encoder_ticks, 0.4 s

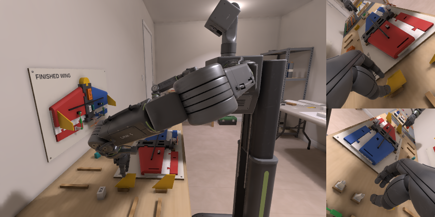R joints 94 74 -118 75 138 -71 -104, 440 -435 103, 0 0 -100, 4 100 0, 21, tips 13 22 104, 20 56 105, 5 56 105, -8 33 55, -18 33 50. L joints 87 63 -112 90 130 -54 -84, 470 280 82, 0 0 -100, 0 100 0, 9, tips 12 -24 104, 13 -54 106, 5 -36 63, -9 -34 55, -18 -33 50. Torso joints 791. Base. Camera 286 770 426, 8 -97 -23, -100 -8 -3
3113,2891,701,2898,3617,1243,865,21,13,22,104,20,56,105,5,56,105,-8,33,55,-18,33,50,3039,2767,773,3069,3525,1431,1089,9,12,-24,104,13,-54,106,5,-36,63,-9,-34,55,-18,-33,50,791,0,0,2048

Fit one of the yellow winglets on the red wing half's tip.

3113,2891,701,2898,3617,1243,865,21,13,22,104,20,56,105,5,56,105,-8,33,55,-18,33,50,2993,2746,780,3036,3533,1450,1052,0,12,-30,104,14,-44,105,5,-36,63,-9,-34,56,-18,-33,50,791,0,0,2048
